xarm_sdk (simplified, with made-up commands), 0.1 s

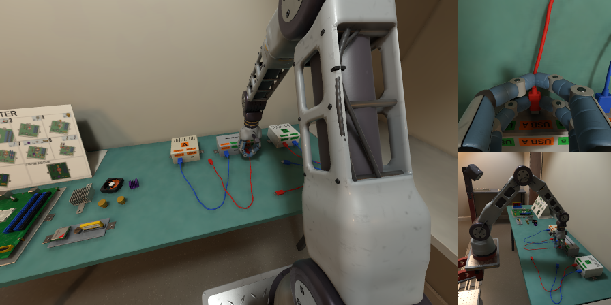R 848 -47 38, 0 0 -100, 1 100 0, 0, tips 18 -5 143, 18 5 143, -18 13 145, -18 -13 145. Base. Head -13 40. Camera 319 171 514, 75 -18 -64, -23 -97 0
arm.set_servo_cartesian([848.2, -47.4, 38.5, -179.9, 0.0, 179.5])
arm.set_gripper_position(0)
arm.move_thumb(18.2, -4.6, 142.6)
arm.move_index(18.4, 5.4, 143.2)
arm.move_middle(-18.4, 12.5, 144.8)
arm.move_ring(-18.4, -13.2, 145.3)
base.move(0.0, 0.0, 0.0)
head.move(-13.2, 40.0)

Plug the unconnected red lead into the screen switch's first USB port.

arm.set_servo_cartesian([853.5, -46.8, 38.2, -179.9, 0.0, 179.0])
arm.move_thumb(18.3, 21.2, 124.7)
arm.move_index(18.4, -33.6, 111.1)
arm.move_middle(-18.4, -33.3, 109.9)
arm.move_ring(-18.4, 33.7, 109.4)
base.move(0.0, 0.1, 0.0)
head.move(-13.1, 39.9)
